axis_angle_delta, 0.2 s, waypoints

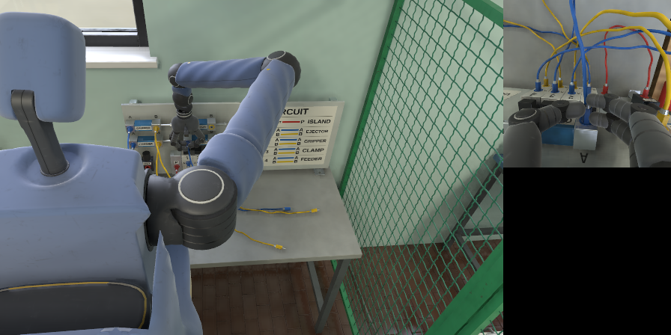R 852 -167 233, 6 -1 -100, -2 100 -1, 2, tips 0 -14 158, 15 7 162, -15 14 161. Base. Camera -427 -253 1289, 73 -11 -68, -11 -99 5

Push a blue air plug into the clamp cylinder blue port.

position: 0.6 -0.1 0.1; rotation: 0.82 -0.31 -0.49 0.4; gripper: 0.0; thumb: 0.0 1.6 -1.1; index: 0.0 -1.8 -1.2; middle: 0.0 -1.7 -0.9
base: 0.0 0.0 0.0
